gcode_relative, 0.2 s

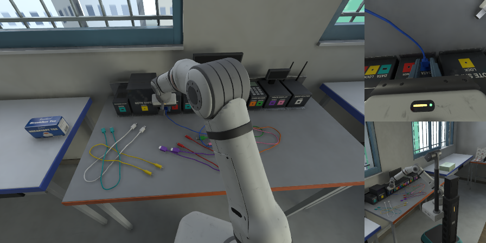R 574 447 52, 36 14 -92, -36 93 0, 25. Base. Head 17 46. Camera 1 174 603, 66 21 -72, 30 -95 0

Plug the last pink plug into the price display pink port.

G91 G1 X-3.4 Y-1.5 Z11.8 A-0.2 B0.7 C0.0 S24.7
